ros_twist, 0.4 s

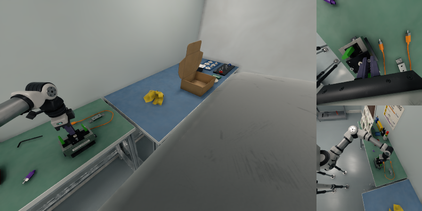R 773 -68 85, 0 0 -100, 95 -30 0, 9. Base. Camera 226 -65 539, 50 -59 -64, -76 -65 0

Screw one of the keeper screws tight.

twist: {linear: {x: 0.001, y: 0.000, z: 0.000}, angular: {x: 0.00, y: 0.00, z: -2.09}}
gripper: {position: 0.000}
cmd_vel: {linear: {x: 0.000, y: 0.000}, angular: {z: 0.000}}
